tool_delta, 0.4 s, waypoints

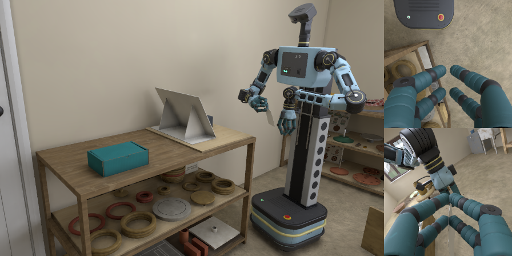R 445 366 1706, 44 15 -88, -82 47 -33, 0, tips 19 -5 130, 19 9 130, -19 8 131, -19 -5 131. L 533 474 1553, 0 100 0, 48 0 -88, 4, tips 19 10 131, 19 -10 131, -19 -10 131, -19 10 131. Base. Camera 565, 1 28 96, 100 -2 0

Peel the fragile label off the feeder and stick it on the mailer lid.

R500501499500500500501t500502499i500496498m500495498r500505498 L500500500500500500501i500500500m500500500r500500500 B497512500
